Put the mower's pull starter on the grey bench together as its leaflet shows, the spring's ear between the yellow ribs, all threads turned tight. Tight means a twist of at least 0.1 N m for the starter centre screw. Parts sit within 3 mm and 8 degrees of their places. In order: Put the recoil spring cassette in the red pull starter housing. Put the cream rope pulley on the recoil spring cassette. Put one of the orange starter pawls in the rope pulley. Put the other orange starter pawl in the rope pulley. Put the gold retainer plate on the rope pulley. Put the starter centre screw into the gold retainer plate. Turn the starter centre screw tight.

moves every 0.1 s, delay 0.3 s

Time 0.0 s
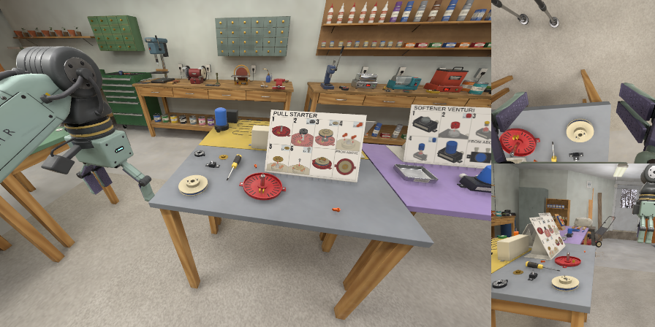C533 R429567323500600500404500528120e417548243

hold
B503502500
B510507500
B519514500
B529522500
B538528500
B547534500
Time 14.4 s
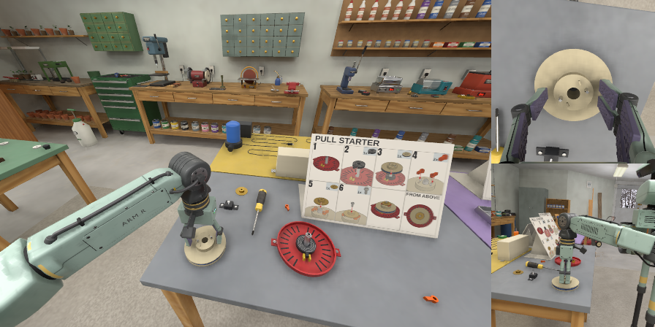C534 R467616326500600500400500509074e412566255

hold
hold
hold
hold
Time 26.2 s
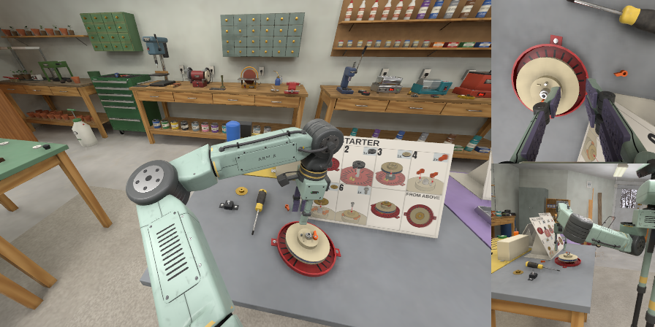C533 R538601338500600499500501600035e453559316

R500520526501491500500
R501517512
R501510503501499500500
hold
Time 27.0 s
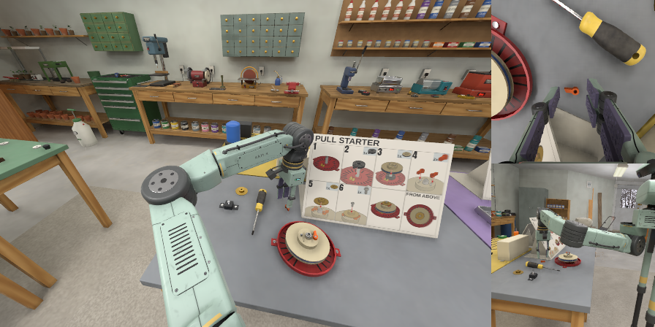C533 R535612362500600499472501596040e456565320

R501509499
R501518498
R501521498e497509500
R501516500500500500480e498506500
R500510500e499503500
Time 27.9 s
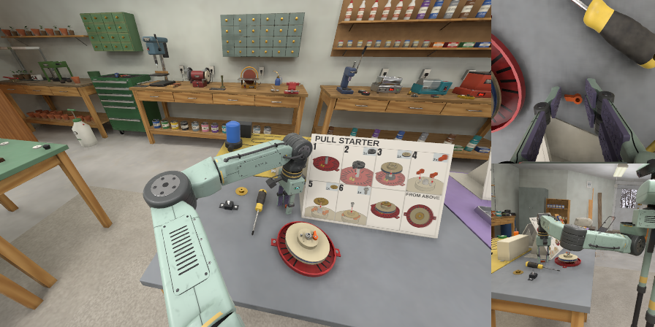C534 R536621361500600500473500596032e456569320

hold
R500492500
R500483499500500500490
R500470493500502500500
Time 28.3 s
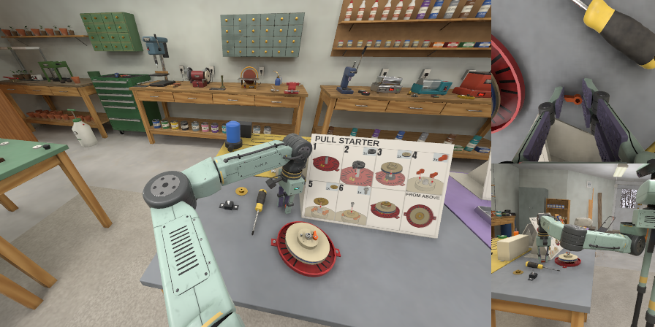C533 R536621361500600500473500596026e456569320

R500462485500504500500e499480495
R500461471500508500500e494478491
R500468458500511500500
R501478447500515500500e487489488
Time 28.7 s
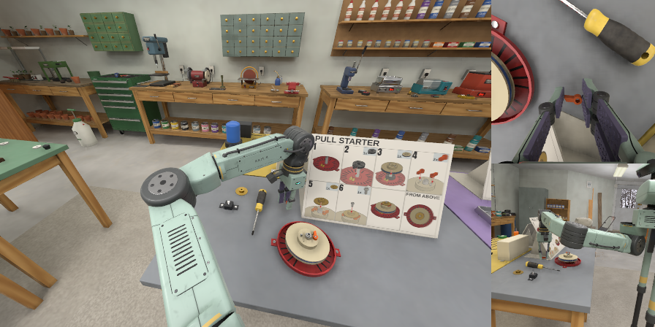C534 R536612359500600500474500597026e456566320

R500486442499516500500e486480483
R500494441499516500500e487480483
R500500447499514500500e490490488
R501508463498510500500
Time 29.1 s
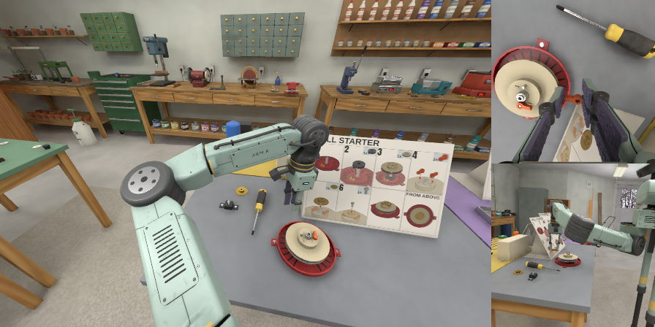C534 R536600342500600501491499600026e452559315

R501512481498505500500
R501509493
R500504498
hold
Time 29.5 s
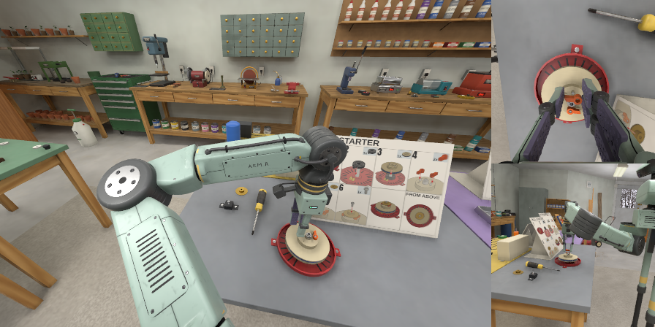C533 R535601323500600501508499600026e447554310

hold
R500503500
R500507500
R500508500
R500508500
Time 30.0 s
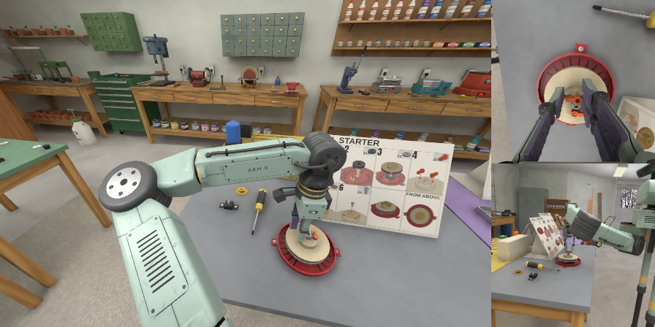C534 R535603322500600500509500600026e447555310

R500507500
R500507500
hold
R501501500500500500510
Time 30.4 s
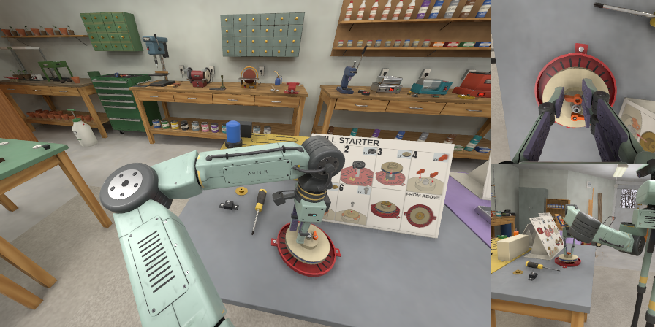C534 R535605322500600500509500600026e446557311

R501500500500500500509
R500499501
hold
hold
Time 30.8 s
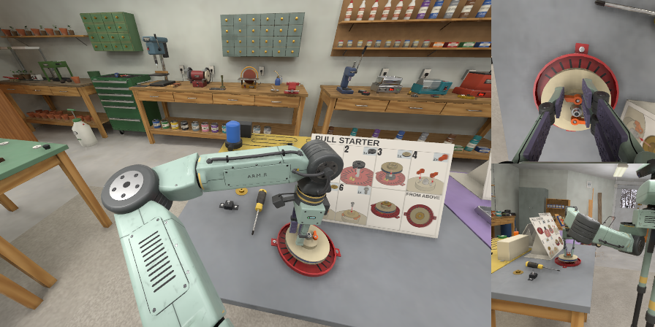C533 R535607322500600500509500600027e446558311

hold
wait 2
R500492500
R498484502500499500503e499490496
R489480516500494500500
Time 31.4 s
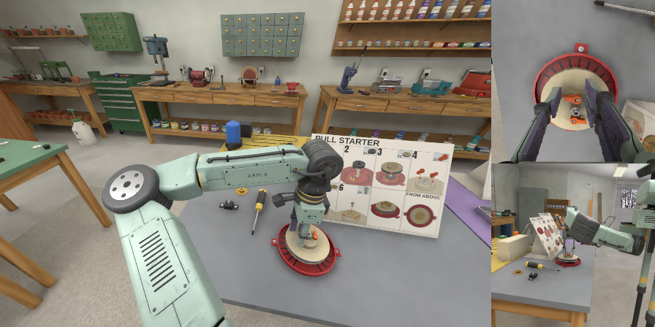C533 R535607322500600500509500600035e446558311

R478484533500489500500
R470493546500486500500
R466502552500484500497e488505491
R465506553500483500500e491504493
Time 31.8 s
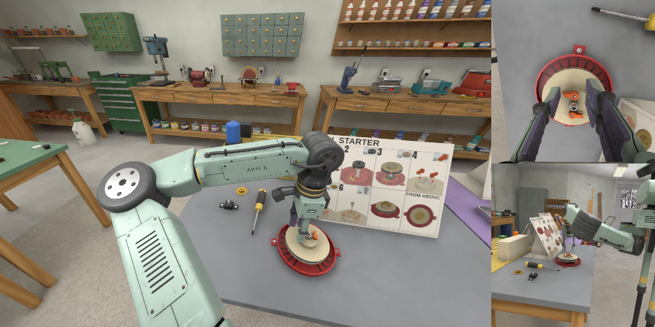C533 R534602325500600500505500600038e446555310

R464507555501483500500e494505496
R463507555501483501503e498503499
R464507554501483501500
R465506554501483501500
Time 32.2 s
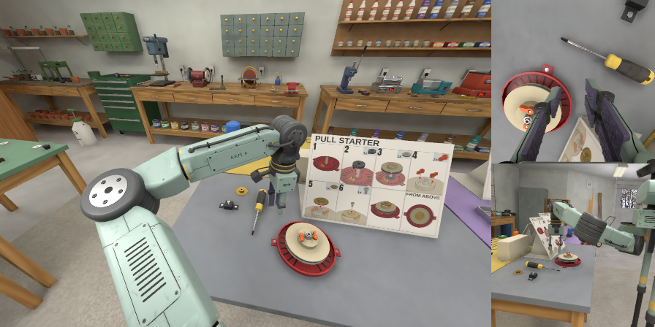C533 R521601345501600499484501599035e441557306

R465508554501483500500
R467511550501485500500e509505510
R471515544501486501500e510505510
R481517530501491501500e507505507
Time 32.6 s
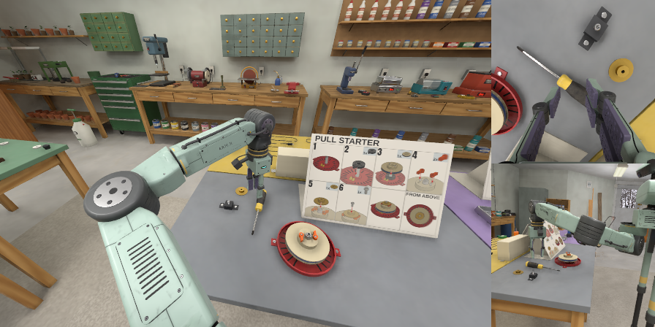C533 R506603368500600499460501592038e442559307

R491517516502495501500e502506503
R497510506e500505502
Re499503500
hold
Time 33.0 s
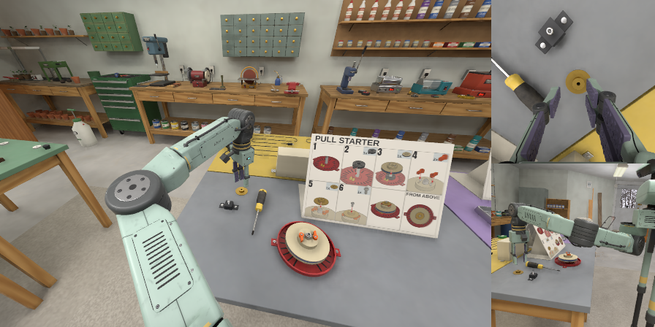C534 R495609386501600498444502583038e445562312

R500500500500500500500
R500500500
R501502500
R502509499
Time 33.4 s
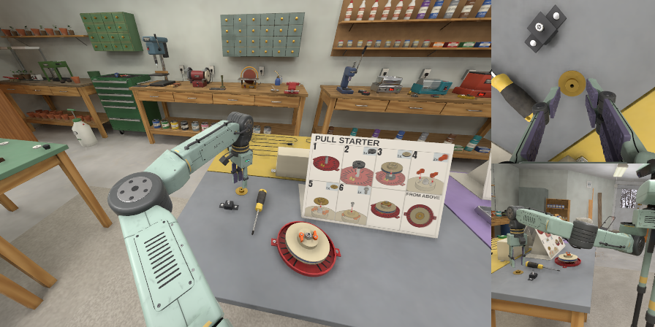C533 R494611387500600500442500582038e445563312

R502517499
R501520499
R500518499500500500477
R500512499
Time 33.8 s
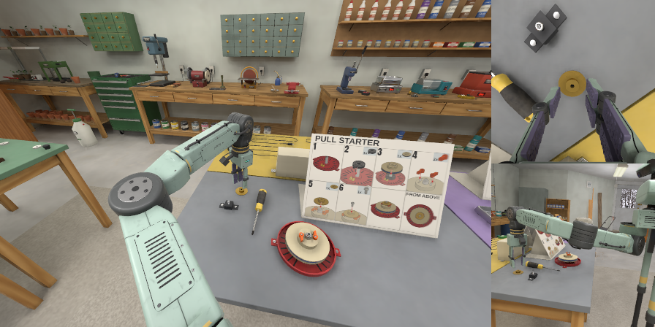C533 R494613387500600500442500582038e445564312

R500505500
hold
hold
hold
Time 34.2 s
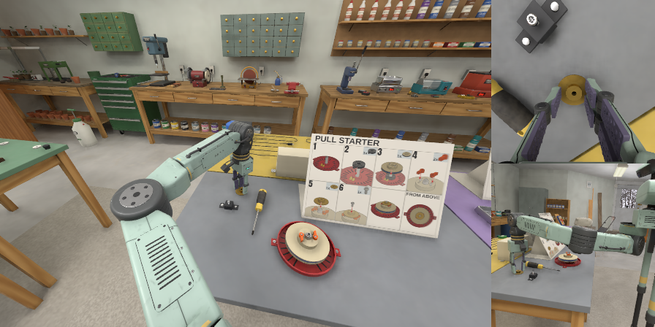C534 R494620387500600500442500582031e444568312

R499492500
R500483499e502489500
R505470494500497500490e502480497
R512462486500494500500
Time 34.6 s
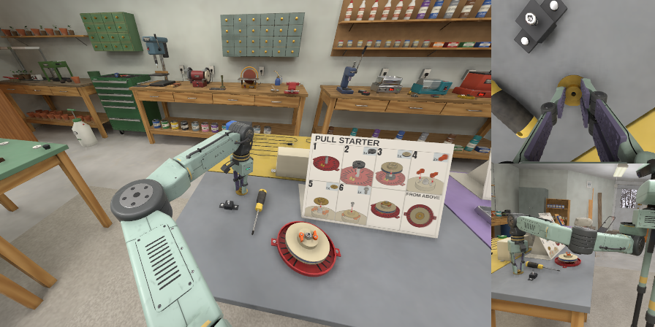C533 R494620387500600500442500582022e444568312

R520464474500490500500
R527472465500487500500
R534481457499483500500e496482490
R537486453499481500500e498481491
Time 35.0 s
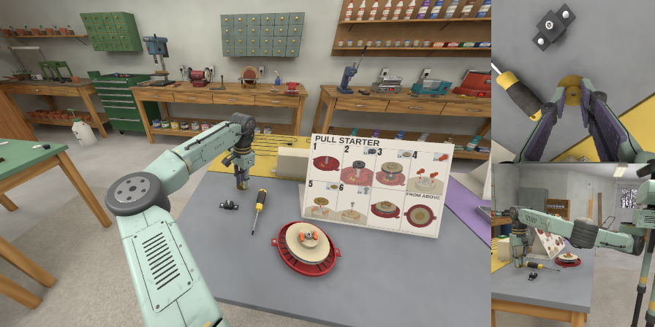C534 R497609384500600500439500579021e445562311

R538492451499480500500e500484493
R540494449499480499500e502485495
R542495448499480499500e505484497
R541495448499480499500e509482499
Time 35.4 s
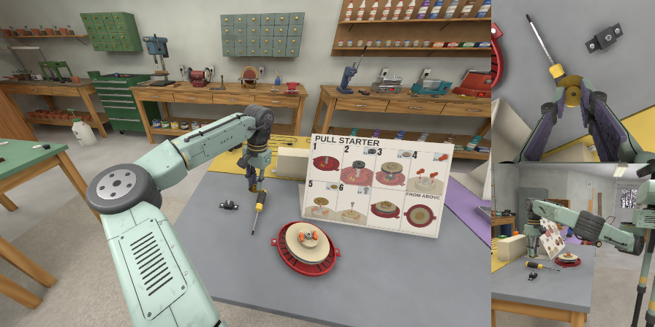C533 R509600367499600501423499564021e443554307

R541496448499479499500e511493506
R539496450499480500500e514497511
R537500454499481500500e517501515
R534504458499483499500e518503516
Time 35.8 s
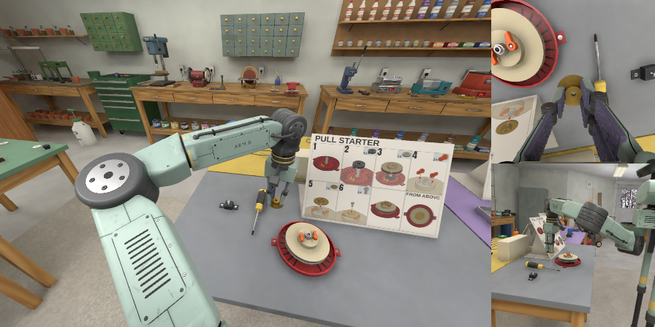C533 R525598346500600501408499539021e445547305

R523510471499489499500e512506512
R512512486499495499500
R505509495
hold
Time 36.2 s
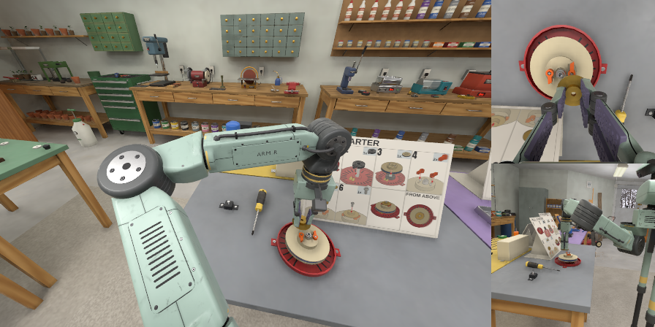C533 R540598327499600501401499513021e452547310

R500501500500500500500
hold
hold
R500503500
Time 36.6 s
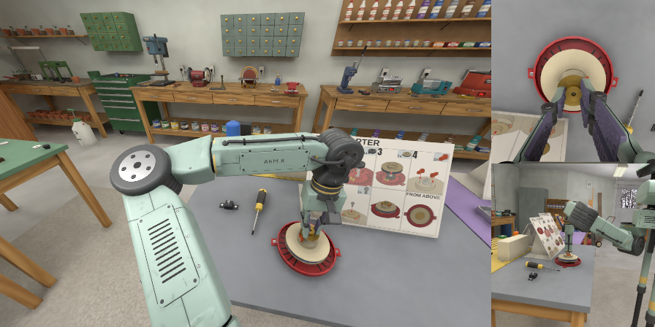C533 R543601323500600500400500509021e453548312

R500505500
R500506500
R500505500
R500503500
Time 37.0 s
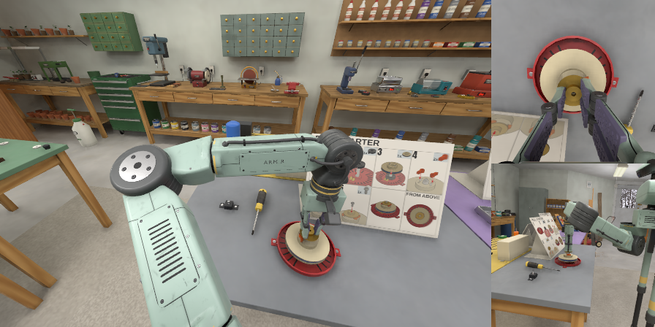C533 R543602323500600500400500509021e453548312

R500501500501500500510
hold
R500499500
hold
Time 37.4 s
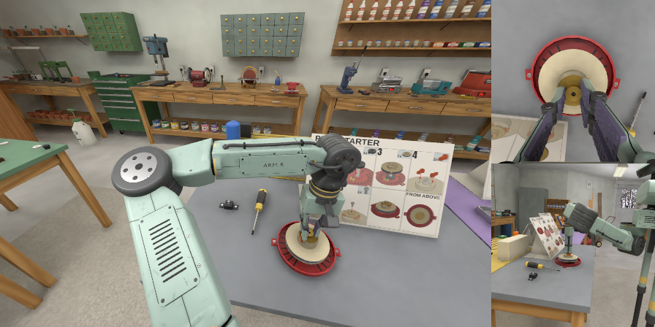C533 R543604323500600500400500509021e453549313

hold
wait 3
R499492501500499500489
R496485503500498500500
R483483512500494500500
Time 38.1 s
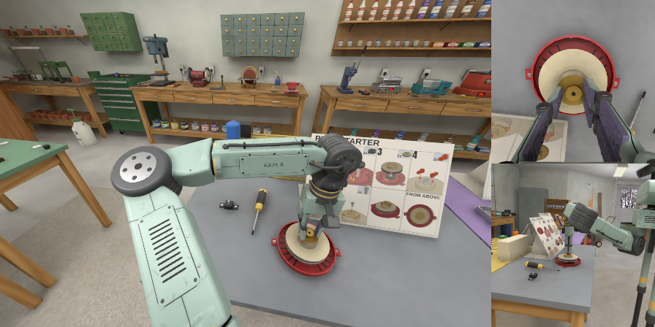C533 R543604323500600500400500509031e453549312

R468487521499490500500e477499482
R455494530499486500500e470503477
R451502533500484500500e471507477
R448506536500483500500e472510477
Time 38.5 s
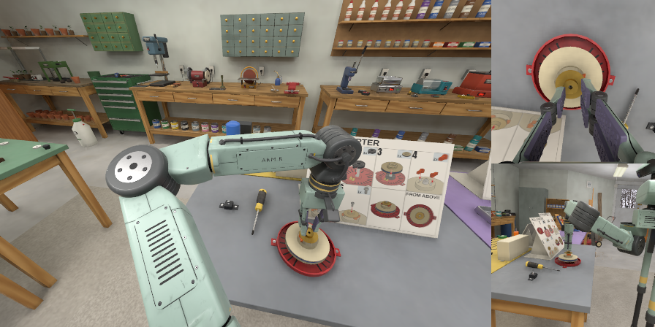C533 R540599325500600501400500505020e451548311

R447506536500483500500e476508478
R448505535500483501500
R449505535501483501500
R448506535501483501500e488506487
